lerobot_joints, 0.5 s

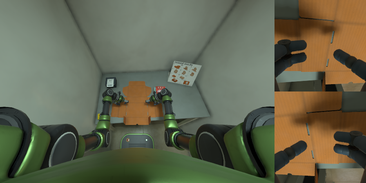R joints 4 2 83 46 -90 84, 469 -151 844, -1 10 -99, 1 -99 -10, 43, tips 0 -30 130, 12 30 131, -12 29 131. L joints 4 2 84 46 -90 85, 467 154 845, 0 -10 -99, 1 -99 10, 43, tips 0 30 129, 12 -29 131, -12 -29 130. Torso joints 755. Base. Head 0 60. Camera 100 0 1744, 50 0 -87, 0 -100 0
{"right_j1.pos": 3.5, "right_j2.pos": 2.1, "right_j3.pos": 83.4, "right_j4.pos": 45.8, "right_j5.pos": -90.0, "right_j6.pos": 84.3, "right_grip.pos": 34, "right_thumb_x.pos": 0.0, "right_thumb_y.pos": -30.4, "right_thumb_z.pos": 129.8, "right_index_x.pos": 11.5, "right_index_y.pos": 29.5, "right_index_z.pos": 131.3, "right_middle_x.pos": -11.5, "right_middle_y.pos": 29.1, "right_middle_z.pos": 130.9, "left_j1.pos": 3.9, "left_j2.pos": 1.5, "left_j3.pos": 84.3, "left_j4.pos": 45.7, "left_j5.pos": -89.7, "left_j6.pos": 84.6, "left_grip.pos": 34, "left_thumb_x.pos": 0.0, "left_thumb_y.pos": 30.2, "left_thumb_z.pos": 129.2, "left_index_x.pos": 11.5, "left_index_y.pos": -29.3, "left_index_z.pos": 130.5, "left_middle_x.pos": -11.5, "left_middle_y.pos": -29.5, "left_middle_z.pos": 130.3, "t1.pos": 755.0, "forward.pos": 0.0, "left.pos": 0.0, "turn_left.pos": 0.0, "pan.pos": -0.1, "tilt.pos": 60.0}

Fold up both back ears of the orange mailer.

{"right_j1.pos": 5.5, "right_j2.pos": 13.2, "right_j3.pos": 64.0, "right_j4.pos": 43.9, "right_j5.pos": -84.5, "right_j6.pos": 76.7, "right_grip.pos": 34, "right_thumb_x.pos": 0.0, "right_thumb_y.pos": -30.8, "right_thumb_z.pos": 130.1, "right_index_x.pos": 11.5, "right_index_y.pos": 30.2, "right_index_z.pos": 131.3, "right_middle_x.pos": -11.5, "right_middle_y.pos": 28.3, "right_middle_z.pos": 131.3, "left_j1.pos": 6.1, "left_j2.pos": 12.5, "left_j3.pos": 64.8, "left_j4.pos": 44.3, "left_j5.pos": -84.7, "left_j6.pos": 76.8, "left_grip.pos": 34, "left_thumb_x.pos": 0.0, "left_thumb_y.pos": 30.7, "left_thumb_z.pos": 129.9, "left_index_x.pos": 11.5, "left_index_y.pos": -29.3, "left_index_z.pos": 130.5, "left_middle_x.pos": -11.5, "left_middle_y.pos": -30.1, "left_middle_z.pos": 130.3, "t1.pos": 755.0, "forward.pos": 0.0, "left.pos": 0.0, "turn_left.pos": 0.0, "pan.pos": -0.1, "tilt.pos": 60.0}
